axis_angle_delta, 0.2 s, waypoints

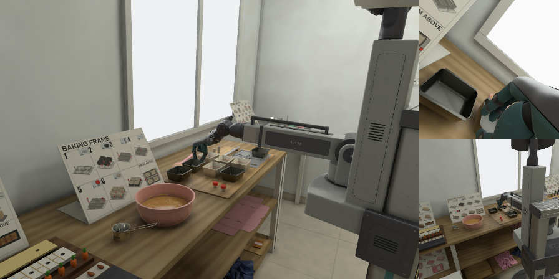R 704 176 107, 16 0 -99, 98 13 15, 20, tips 15 30 122, 24 65 123, 6 65 123, -8 31 78, -18 32 70. Base. Camera -259 1168 570, 65 -72 -25, -74 -68 4

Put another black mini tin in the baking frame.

position: 0.5 4.9 -0.9; rotation: 0.09 0.11 0.99 7.3; gripper: 2.0; thumb: 0.0 0.0 0.0; index: 0.0 0.1 0.0; middle: -0.1 0.0 0.0; ring: 0.0 0.0 -0.1; little: 0.0 0.0 0.0
base: 0.0 0.0 0.0
